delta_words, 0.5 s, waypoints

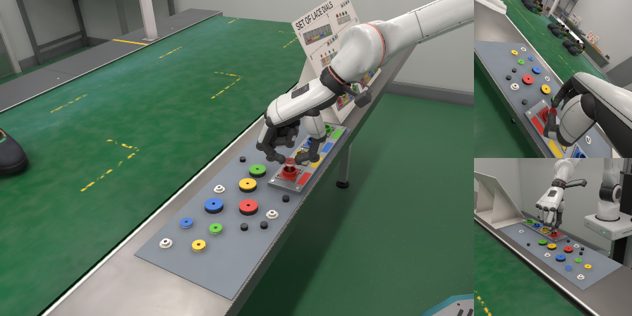R 84 507 745, -4 100 1, -99 -4 13, 7, tips 24 45 155, 25 84 157, 9 62 97, -14 58 87, -30 57 78. Camera 551, -3 55 84, 100 6 0

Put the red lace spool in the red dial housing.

R down 15 close 7t500503499i500498498m500500500r500500500l500500500
